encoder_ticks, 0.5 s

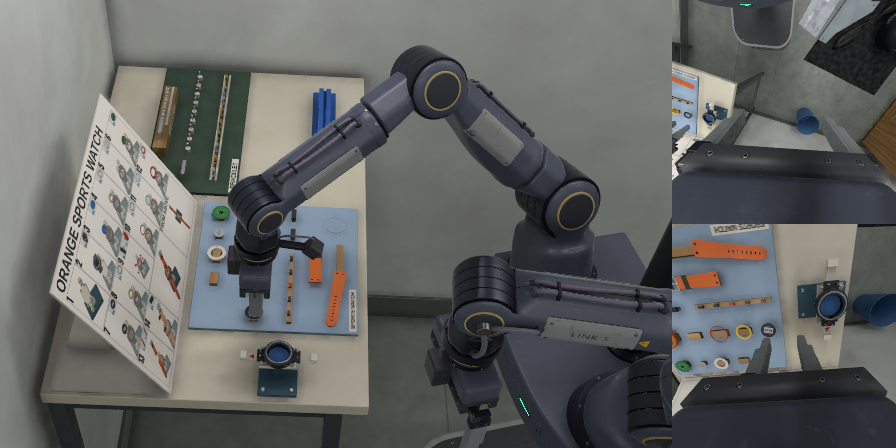R joints -5 45 4 72 -25 68 34, 577 -173 103, 0 0 -100, 26 96 0, 37. L joints -20 8 0 86 -19 93 19, 400 198 321, 0 0 -100, 0 100 0, 110. Torso joints 540. Base. Camera 763 766 1384, -21 -63 -75, -97 25 6
1991,2560,2096,2862,1766,2824,2431,37,1824,2137,2043,3028,1834,3103,2269,110,540,0,0,2048

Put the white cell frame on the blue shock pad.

2142,2598,2082,2735,1779,2851,2240,40,1823,2137,2043,3028,1834,3103,2269,110,539,0,0,2048
